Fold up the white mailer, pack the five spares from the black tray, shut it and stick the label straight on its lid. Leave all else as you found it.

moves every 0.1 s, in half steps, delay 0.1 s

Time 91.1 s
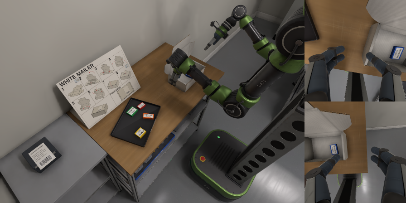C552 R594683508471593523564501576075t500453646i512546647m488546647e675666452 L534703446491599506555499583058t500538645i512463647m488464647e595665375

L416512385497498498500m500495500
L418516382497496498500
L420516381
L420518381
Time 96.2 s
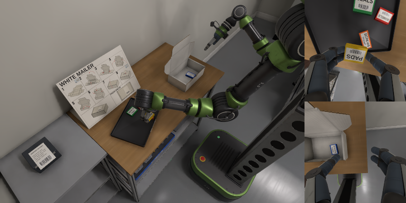C552 R593683508471593523565501576075t500453646i512546647m488546647e675666452 L497710393493600503551501586046t500531645i512470646m488467646e576661368

L583480614502502501500
L583480614502504501500
L583478614
L581478613504504500500
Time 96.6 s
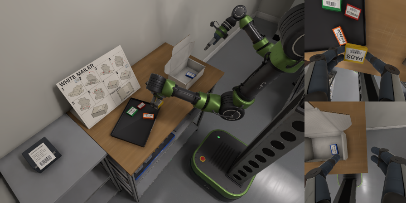C552 R593683508471593523565501576075t500453646i512546647m488546647e675666452 L510707412492600503553501585046t500531645i512470646m488467646e586664371

L581480613
L581480613503504502500
L584482612
L587486612
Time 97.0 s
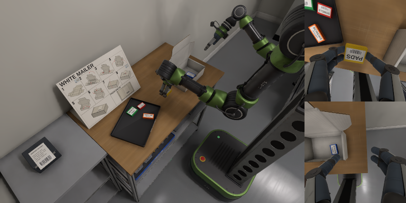C552 R593683508471593523565501576075t500453646i512546647m488546647e675666452 L522704431492600504554501584046t500531645i512470646m488467646e592665373

L587492612
L589498611
L590502609
L591506607
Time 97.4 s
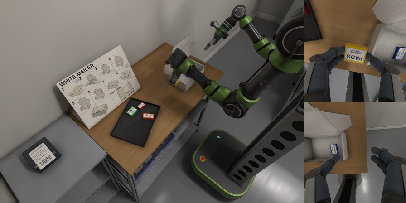C552 R594683508471593523565501576075t500453646i512546647m488546647e675666452 L536703449491600504555502584046t500531645i512470646m488467646e594665375

L590508606
L586508602
L577506589
L554504561
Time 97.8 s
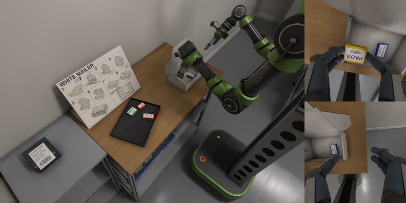C552 R594683508471593523565501576075t500453646i512546647m488546647e675666452 L550704467491600504555502584046t500531645i512470646m488467646e595664380

L530500532
hold
hold
hold
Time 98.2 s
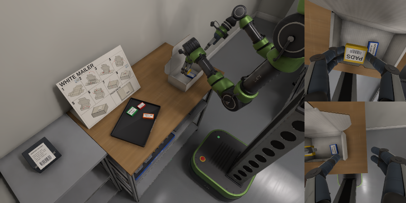C552 R594683508471593523564501576075t500453646i512546647m488546647e675666452 L555704473491600505555501584046t500531645i512470646m488467646e595664383

hold
hold
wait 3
L500538496
L500576496
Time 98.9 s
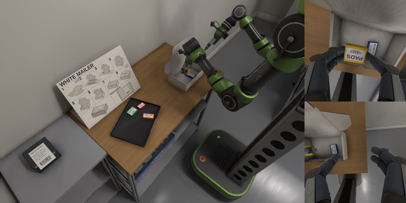C552 R594683508471593523565501576075t500453646i512546647m488546647e675666452 L555704473491600505555501584046t500531645i512470646m488467646e595664383

L500604496
L500606496
L502590497
L502570497t500491498i500507499m500509499
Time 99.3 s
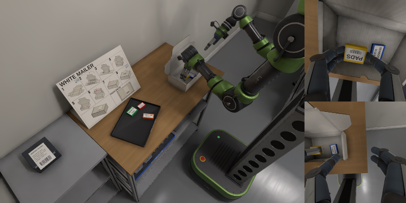C552 R594683508471593523565501576075t500453646i512546647m488546647e675666452 L555718472492600504555501584046t500531645i512470646m488467646e595664381

L501542498t500497500i500502500m500503500
L501520498t500501500i500499500m500499500
Lt500502500i500498500m500498500
Lt500503500i500497500m500497500
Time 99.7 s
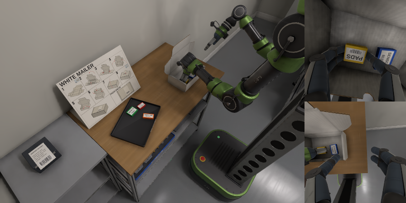C552 R594683508471593523564501576075t500453646i512546647m488546647e675666452 L555727472492600505555501584047t500532645i512469646m488467647e595664381

hold
Lm500497500
hold
L501494498m500496501
L502464497
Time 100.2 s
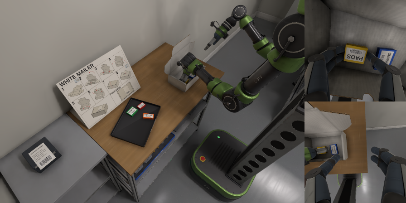C552 R594683508471593523564501576075t500453646i512546647m488546647e675666452 L555727472491600505555501584052t500534645i512466646m488465646e595664381

L501426494m500496501
L493392484t500502500i500499500m500501500
L481380470m500502500
L459396444
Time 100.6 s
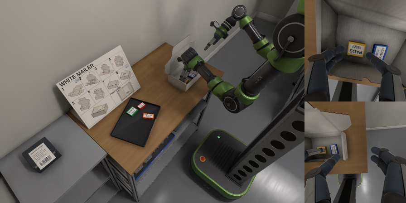C552 R594683508471593523564501576075t500453646i512546647m488546647e675666452 L555716471491599505555500584054t500535645i512466646m488462647e596664380

L438422422
L421452403
L413472393
L408488390
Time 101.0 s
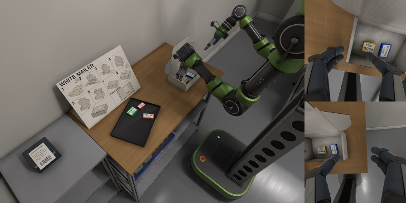C552 R594683508471593523564501576075t500453646i512546647m488546647e675666452 L545703459491599505555500584055t500536645i512465646m488464647e595665378

L406496389t500497500i500502500m500504500
L408504390498492499500t500496500i500503500
L408512390498482499500t500497500i500502500
L407520391498472499500t500496499i500504499m500504499
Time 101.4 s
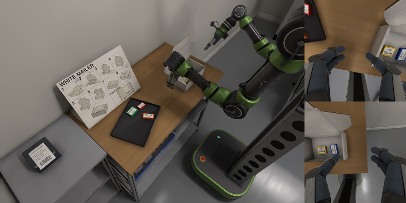C552 R594683508471593523564501576075t500453646i512546647m488546647e675666452 L530703441492600505553500585050t500534645i512467646m488467647e594665374

L406526393498468499500t500501500i500501500m500501499
L406528393498466499500t500501500
L408530394498464499500i500499501
L408530394497464501500
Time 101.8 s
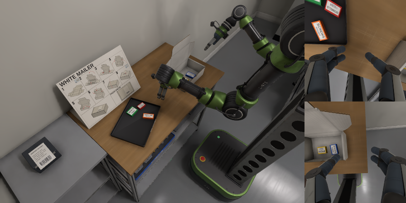C552 R594683508471593523564501576075t500453646i512546647m488546647e675666452 L514707424493600504538499593048t500533645i512468646m488469646e591665372

L409532395496464500500
L413530400497466498500
L422526410498470499500m500499501
L447516437500478500500
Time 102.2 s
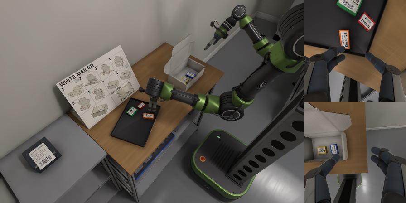C552 R593683508471593523564501576075t500453646i512546647m488546647e675666452 L499712407493600501519500598049t500533645i512468647m488468646e585664371

L471508466499488502500
hold
hold
L503498499
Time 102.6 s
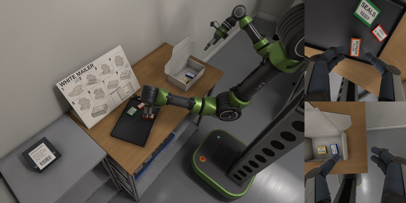C552 R593683508471593523564501576075t500453646i512546647m488546647e675666452 L494714401493600501511500599049t500533645i512468647m488467647e581663370

hold
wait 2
L504498500
hold
hold
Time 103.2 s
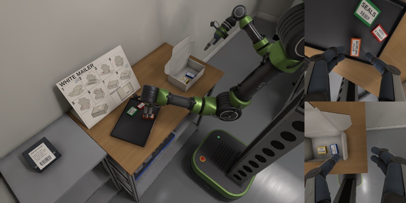C552 R593683508471593523564501576075t500453646i512546647m488546647e675666452 L494714401493600500511500599049t500533645i512468647m488467647e582663370

hold
hold
L501530498
L501560498
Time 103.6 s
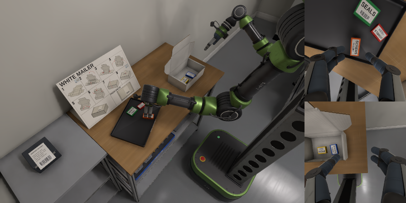C552 R593683508471593523564501576075t500453646i512546647m488546647e675666452 L494714401493600500511500599049t500533645i512468647m488467647e582663370

L501574498
L501566498
L501544498
hold
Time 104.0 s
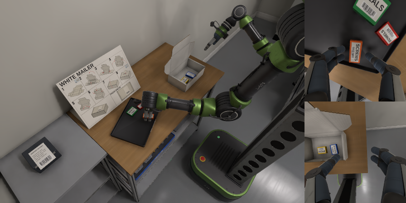C552 R593683508471593523564501576075t500453646i512546647m488546647e675666452 L494725401493600500511500599049t500533645i512468647m488467647e581663370

hold
Lt500496501i500505500m500505500
Lt500488501i500513500m500513500
Lt500488500
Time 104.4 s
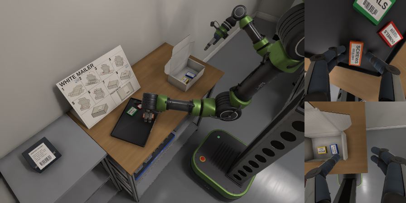C552 R594683508471593523564501576075t500453646i512546647m488546647e675666452 L494727401493600500511501599046t500532646i512470647m488469647e581663370

Lt500488500i500511500m500513500
Lt500494498i500505499m500505499
Lt500491496i500508497m500506497
L502496501t500487494i500511495m500509496
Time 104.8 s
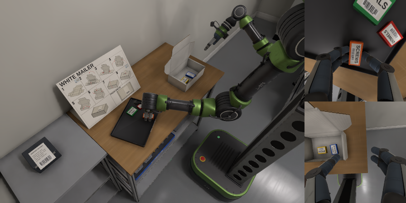C552 R593683508471593523564501576075t500453646i512546647m488546647e675666452 L494727401493600500511501599027t500522646i512479647m488478647e581663370

L503464502i500511496
L511428509500502500500t500488496m500509497
L529408529500510500500
L553410556500520500500
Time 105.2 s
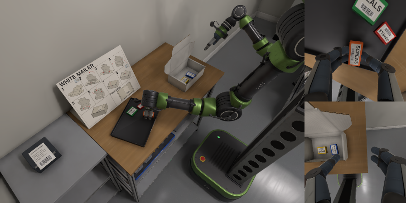C552 R593683508471593523565501576075t500453646i512546647m488546647e675666452 L495721402493600500512501599025t500521644i512479646m488479646e582663370

L574430578502528501500
L586448593502532501500
L592460599501534503500
L596466601501536503500
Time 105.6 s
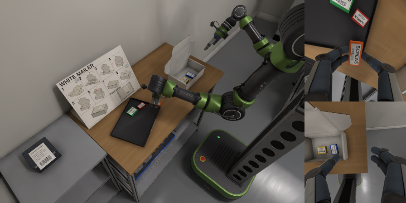C552 R594683508471593523565501576075t500453646i512546647m488546647e675666452 L506709414492600502527501596025t500521644i512479646m488479646e587664371

L597468602502536501500
L597470602502536501500
L596472603502532501500
L595478605502530501500
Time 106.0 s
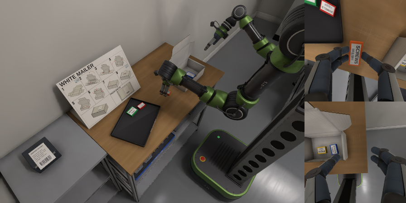C552 R593683508471593523565501576075t500453646i512546647m488546647e675666452 L521704431491600503545501589025t500521644i512479646m488479646e592665373

L597486606
L596494608
L596498608503504499500
L596502608
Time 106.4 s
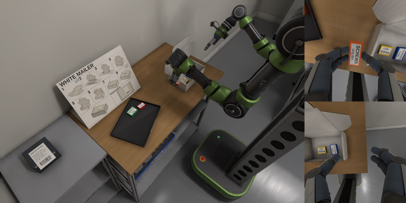C552 R594683508471593523565501576075t500453646i512546647m488546647e675666452 L536702449491599504555502584025t500521644i512479646m488479646e594665375

L594504607
L593504609
L593504609
L594504607
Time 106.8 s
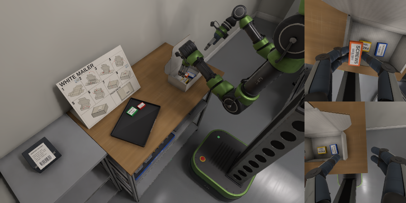C552 R594683508471593523565501576075t500453646i512546647m488546647e675666452 L551703467491599504555501583025t500521644i512479646m488479646e595664379

L590504602
L581504590
L556502562
hold
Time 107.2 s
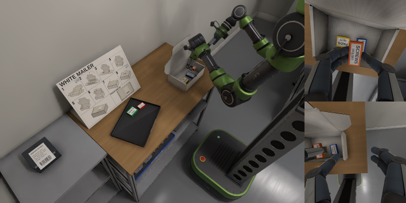C552 R594683508471593523565501576075t500453646i512546647m488546647e675666452 L565704484491599504555501583025t500521644i512479646m488479646e595663387

hold
hold
L501498498
hold
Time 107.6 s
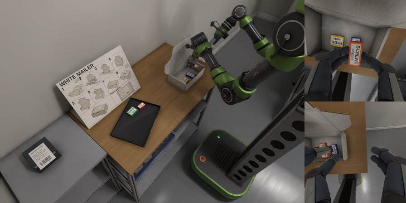C552 R594683508471593523564501576075t500453646i512546647m488546647e675666452 L567704486491599505555501584025t500521644i512479646m488479646e595662390

hold
hold
hold
L499498497
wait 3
L501532498
L501564498
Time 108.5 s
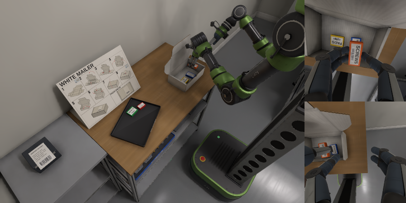C552 R594683508471593523564501576075t500453646i512546647m488546647e675666452 L567704486491599505555500584025t500521644i512479646m488479646e595662390

L500586496
L500586496
L500574496
L502558497t500492498i500509497m500507498
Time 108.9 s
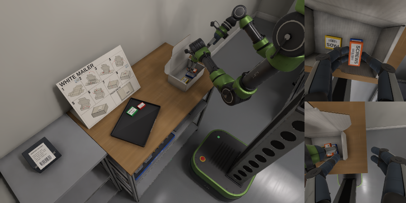C552 R594683508471593523565501576075t500453646i512546647m488546647e675666452 L567716486491600505555501584025t500521644i512479646m488479646e595663389

L502536497t500497499i500503499m500502499
Lt500501500i500499500m500499500
Lt500502500i500498500m500498500
Lt500503500i500497500m500497500
